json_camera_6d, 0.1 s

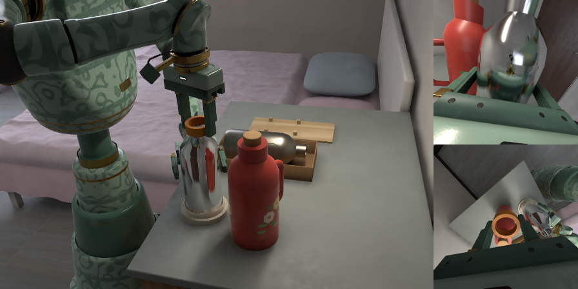R -35 -37 822, 8 85 51, -76 -28 59, 52. L -41 64 1062, 13 51 -85, -99 14 -7, 110. Base. Camera 729, -7 -86 -51
{"right": {"position": [-0.035, -0.037, 0.822], "rotation": [-0.645, 0.438, -0.626, -0.760, -0.280, 0.586], "gripper": 0.052}, "left": {"position": [-0.041, 0.064, 1.062], "rotation": [-0.081, -0.852, -0.518, -0.989, 0.135, -0.067], "gripper": 0.110}, "base": [0.000, 0.000, 0.000]}

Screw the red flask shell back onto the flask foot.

{"right": {"position": [-0.037, -0.061, 0.849], "rotation": [-0.644, 0.438, -0.627, -0.760, -0.280, 0.586], "gripper": 0.050}, "left": {"position": [-0.044, 0.053, 1.084], "rotation": [-0.081, -0.852, -0.517, -0.989, 0.135, -0.067], "gripper": 0.110}, "base": [0.000, 0.000, 0.000]}
